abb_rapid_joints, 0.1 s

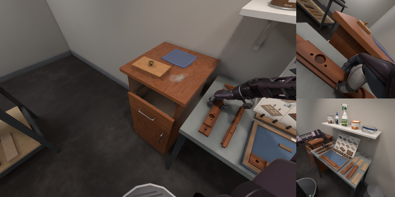R joints -52 114 6 79 -6 35 89, 454 -429 22, 0 0 -100, 76 65 0, 34, tips 12 8 105, 20 55 106, 6 54 106, -9 33 55, -18 33 50. Torso joints 595. Base. Camera 128 -17 515, 66 -11 -74, -17 -98 0
MoveAbsJ [-52.3,114.5,6.3,79.3,-5.7,34.9,88.5], vmax, fine, tool0;
g_MoveTo 33.7;
Set_thumb [12.3,8.4,104.8];
Set_index [20.2,55.1,105.7];
Set_middle [5.6,54.3,106.1];
Set_ring [-8.6,33.4,55.4];
Set_little [-17.7,33.0,50.1];
Set_torso [595.5];
Set_base [0.0,0.0,0.0];

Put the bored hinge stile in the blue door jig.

MoveAbsJ [-52.4,114.4,6.4,79.3,-5.6,34.9,88.4], vmax, fine, tool0;
g_MoveTo 13.7;
Set_thumb [13.3,25.0,102.3];
Set_index [19.1,48.9,103.2];
Set_middle [4.6,50.0,102.5];
Set_ring [-8.6,33.4,53.4];
Set_little [-17.7,33.1,48.1];
